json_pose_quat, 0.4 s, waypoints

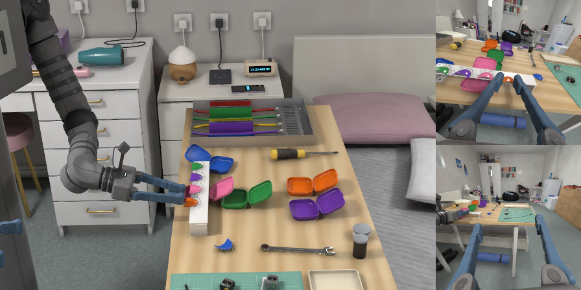R 439 -402 947, 90 42 -7, 43 -89 17, 124. L 608 16 847, 91 34 -24, 35 -94 0, 24. Camera 1228 -1167 1695, -35 81 -47, 92 38 -3
{"right": {"position": [0.439, -0.402, 0.947], "rotation": [0.091, -0.698, -0.219, -0.676], "gripper": 0.124}, "left": {"position": [0.608, 0.016, 0.847], "rotation": [0.109, -0.776, -0.139, -0.606], "gripper": 0.024}}

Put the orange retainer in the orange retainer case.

{"left": {"position": [0.610, 0.016, 0.835], "rotation": [0.124, -0.751, -0.149, -0.631]}}
